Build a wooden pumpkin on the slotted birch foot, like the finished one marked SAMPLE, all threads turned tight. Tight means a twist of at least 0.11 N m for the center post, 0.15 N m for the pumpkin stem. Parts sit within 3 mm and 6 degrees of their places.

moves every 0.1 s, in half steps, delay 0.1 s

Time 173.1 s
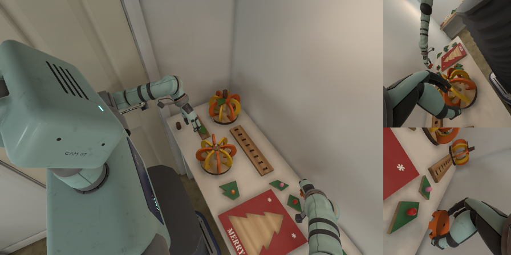C554 R588714321546588508482500598033t513507605i513569605m506537554e545630245 L480687386501600498429502570042t512488604i520434606m505434606e394655396

R415474543499488504500
R402470547500488503500
R396464551501486498500
R395462553501486496500
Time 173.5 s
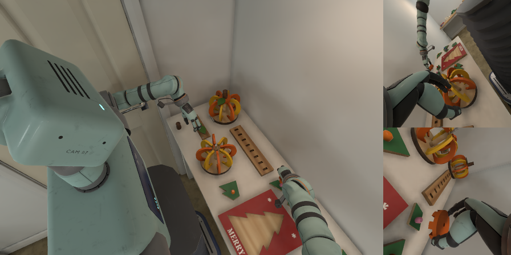C554 R568708333544589512473500596034t513507605i513569605m506538552e544632243 L480687386501600498429502570042t512488604i520434606m505434606e394655396

R393464556502486497500
R393466556502486497500
R393466556502486497500 L490496503500496500500
R393468556502486497500t502523496 L464492510500486500500
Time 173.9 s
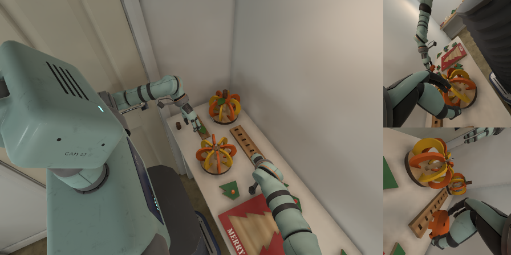C554 R545700346545587518463500593034t513507605i513569605m506538552e541638249 L480687386501600498429502570042t512488604i520434606m505434606e393655396

R391470554502488497500 L434488519502472501500
R392472557502488497500 L405482530502454501500e397478440
R393476558501490498500 L388480536502442501500e385476413
R403482556501494498500e468502574 L382480540502438501500e393472400
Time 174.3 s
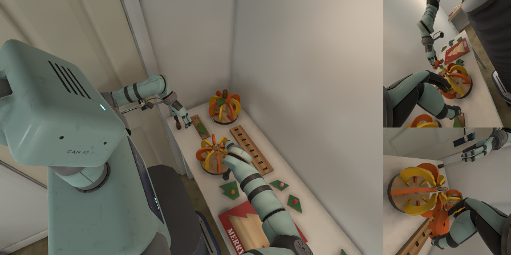C554 R521694359545586523454500589034t513508604i513570605m506538552e535642263 L464685392501600499412502548042t512488604i520434606m505434606e372650382

R420492547503496500500e468500564 L392482537500444503500e416472403
R452506529e472510539 L418486530500460503500
R480516512 L448490518503476502500
R496512502 L478494508
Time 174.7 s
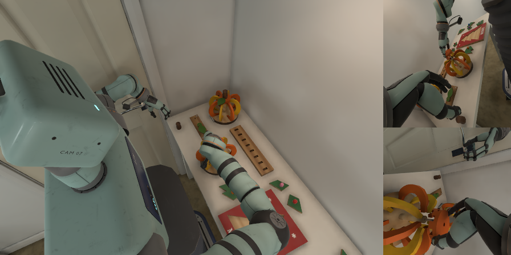C554 R506694368545586525452500588034t513508604i513570605m506538552e529643272 L442682400501600500401501514042t512488604i520434606m505434606e359645366

L496496502
R501498498 L501498498499500502500
hold
hold
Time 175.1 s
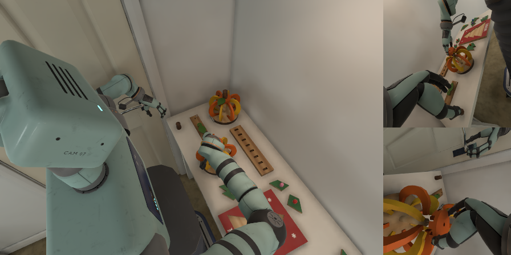C554 R506696368545586525452499588034t513508604i513570605m506538552e529644272 L441681400500600500401500511042t512488604i520434606m505434606e358644365

hold
hold
R499496494 L502496497
R501496493 L504498495
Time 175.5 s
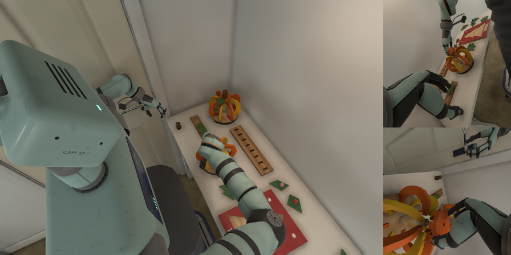C554 R505696368545586525452499588034t513508604i513570605m506538552e529644272 L441681400500600500401500511042t512488604i520434606m505434606e358644366

L502498497
hold
R500498497498500499500
hold
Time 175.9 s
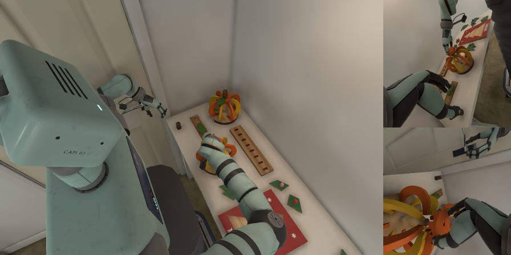C554 R506695368545586525452500588034t513508604i513570605m506538552e529644272 L441681400500600500401500511042t512488604i520434606m505434606e358645366

hold
hold
hold
hold
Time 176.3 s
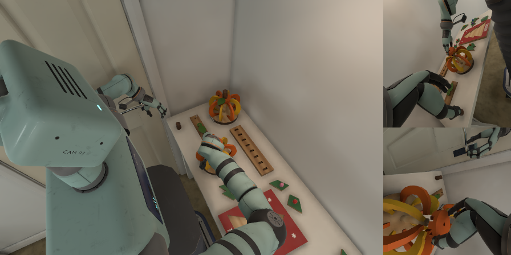C554 R505696368546586525452500588034t513508604i513570605m506538552e529644272 L441681400500600500401500511042t512488604i520434606m505434606e358645366

R502496497499498504500
R504496498496494512500
R504496498497492510500
hold
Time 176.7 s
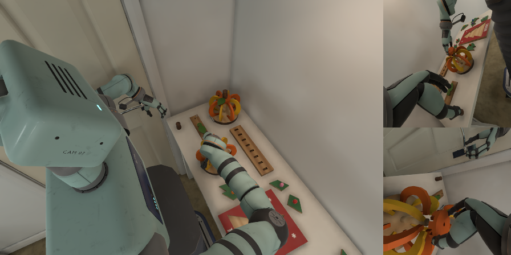C554 R506695368540588524449499586034t513508604i513570605m506538552e531641272 L441681400500600500401500511042t512488604i520434606m505434606e358645366

R501498498500500503500
hold
R500500497500500500500
R500502497
